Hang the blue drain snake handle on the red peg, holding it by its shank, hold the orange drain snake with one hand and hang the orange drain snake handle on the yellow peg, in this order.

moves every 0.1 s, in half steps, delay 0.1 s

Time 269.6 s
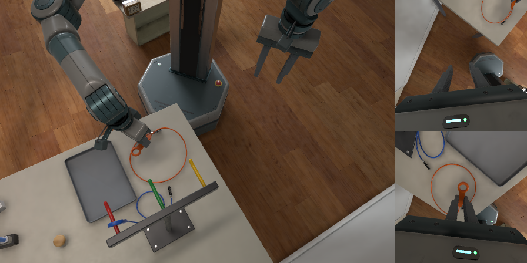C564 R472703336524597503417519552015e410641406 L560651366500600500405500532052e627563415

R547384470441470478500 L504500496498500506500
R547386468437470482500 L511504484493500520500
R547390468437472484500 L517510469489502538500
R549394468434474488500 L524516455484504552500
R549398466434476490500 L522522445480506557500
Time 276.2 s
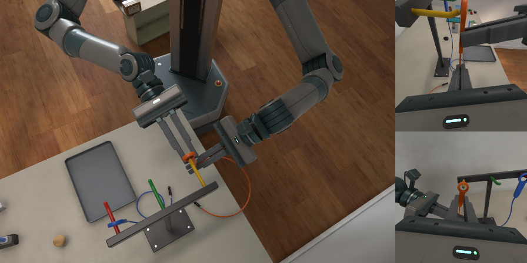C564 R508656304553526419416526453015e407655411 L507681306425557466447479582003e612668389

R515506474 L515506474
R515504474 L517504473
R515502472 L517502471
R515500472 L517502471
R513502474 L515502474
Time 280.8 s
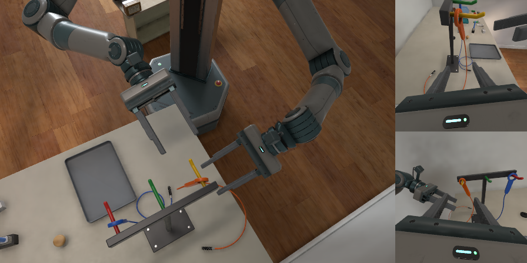C564 R501652314554525419416526452080e397656416 L523677300426557465447480582070e618664392

L539464523
L525474517
hold
hold
hold
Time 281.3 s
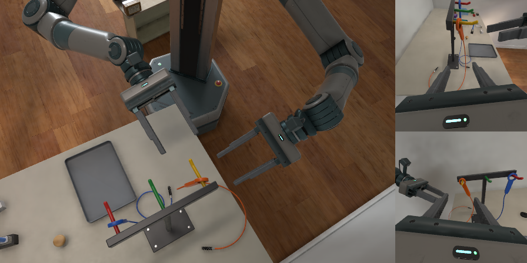C564 R500652314553525419416526452080e397656416 L531670305425557466447480582070e625660396

hold
hold
hold
hold
hold
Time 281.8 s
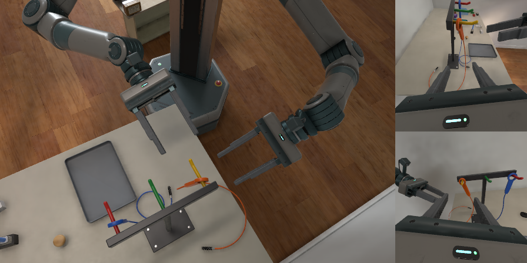C564 R500652314553525419416526452080e397656416 L531670305425557466447480582070e625660396

hold
hold
hold
hold
hold
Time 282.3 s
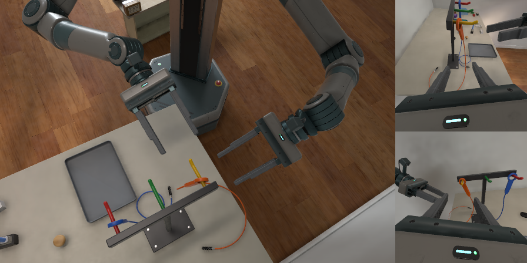C564 R500652314553525419416526452080e397656416 L531670305425557466447480582070e625660396

done
